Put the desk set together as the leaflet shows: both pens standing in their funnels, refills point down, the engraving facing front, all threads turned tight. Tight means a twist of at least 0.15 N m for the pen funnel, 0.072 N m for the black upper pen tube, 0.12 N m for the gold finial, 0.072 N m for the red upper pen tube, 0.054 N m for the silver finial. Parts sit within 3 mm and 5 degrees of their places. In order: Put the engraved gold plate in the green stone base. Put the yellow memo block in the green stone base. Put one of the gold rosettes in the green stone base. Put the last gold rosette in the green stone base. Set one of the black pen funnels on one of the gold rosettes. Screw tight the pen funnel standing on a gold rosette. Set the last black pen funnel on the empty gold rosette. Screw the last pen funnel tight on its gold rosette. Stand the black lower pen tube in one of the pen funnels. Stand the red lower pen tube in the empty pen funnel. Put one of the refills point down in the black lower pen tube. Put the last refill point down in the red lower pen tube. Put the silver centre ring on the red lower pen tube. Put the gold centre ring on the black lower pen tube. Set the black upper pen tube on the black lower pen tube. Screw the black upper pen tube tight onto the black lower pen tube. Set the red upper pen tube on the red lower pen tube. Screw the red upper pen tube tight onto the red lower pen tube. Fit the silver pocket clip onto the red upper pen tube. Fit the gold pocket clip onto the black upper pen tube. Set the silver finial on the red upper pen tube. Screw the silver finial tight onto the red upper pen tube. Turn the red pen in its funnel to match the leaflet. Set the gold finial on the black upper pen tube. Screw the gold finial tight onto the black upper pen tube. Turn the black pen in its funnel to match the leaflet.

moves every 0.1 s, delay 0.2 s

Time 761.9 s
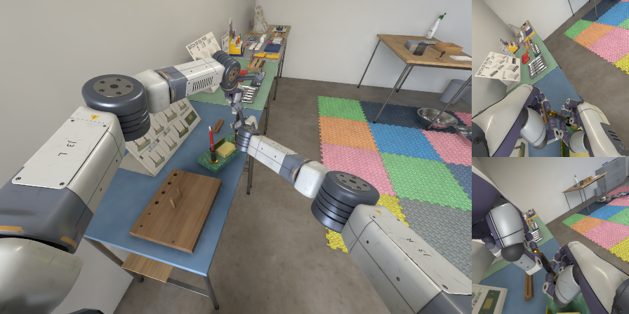C545 R501615418443544569577500563001t517534606i519555608m507545562r489544555l478542550e553583301 L501601417500600498494498400006t518469606i518437608m507457573r490460564l479461559e450546327 E512544

Rt501510495i500489493m500500501 L501500499500467501500i500505500
Rt501511494 L501500499500484501500t500504500i500502500
Rt501512494i501488492 L500501500500506500500t501496497i501505497m499499499r500500499l500499499e493494502
Rt501514492i499486490 L500501500499526500500t502488493i503511492m500500497r500500497l501500497
Rt502516491i500485489 L499500500499538499500t502482490i503515489
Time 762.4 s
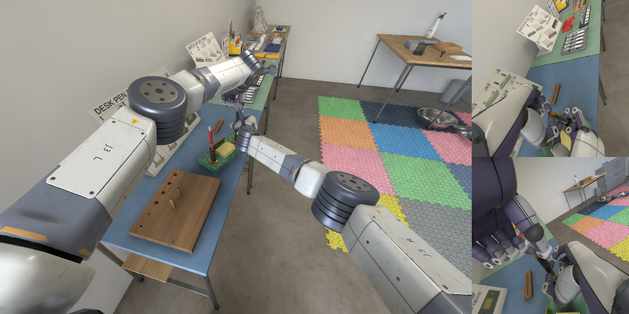C545 R501615418443544569577501563001t518534606i523555608m507545562r490544555l478542550e553583301 L500600417500600498544498410004t517468607i518442608m507457574r490460566l479461560e463547326 E512544

Rt502517491i503484490 L500500501500542499500t501485492m500500497r500500497l501499497
L502500501500543499500t501483491i500517489m500500497r500500497l501500497
L502500501500542498500i502517489m500500497
Rt503518489i504483488 L501500501500539498500m500500497r500500497l500500498
L500500501500536498500m500500497r500500497l500500498
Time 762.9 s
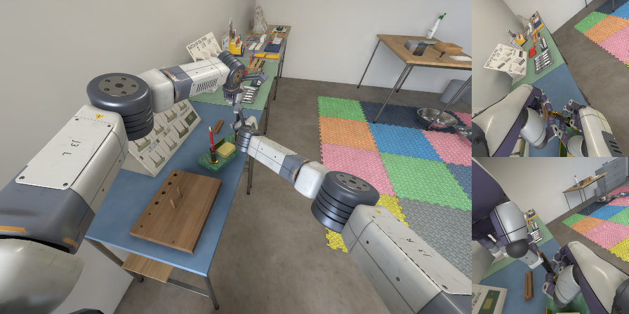C545 R501615418443544569577500563001t518534606i519555608m507545563r490544555l478542550e554583301 L501601417498600498482497402000t518465606i520443608m506457570r490460562l479460556e448548328 E512544

Rt503517490i504484489 L501500501500533499500t501487492i503514491r500500498
Rt502515492i503485491 L501500500500521499500t500495497i501506497m500500501r500500501l501500500
Rt501510495i502489494m500500499 L501500499500508500500t500501500i500499500l500500501
Ri502490494 Lt500504501i500497500
Rt502512494i502488492 L499500500500498500500t500505501i499495500l500500501
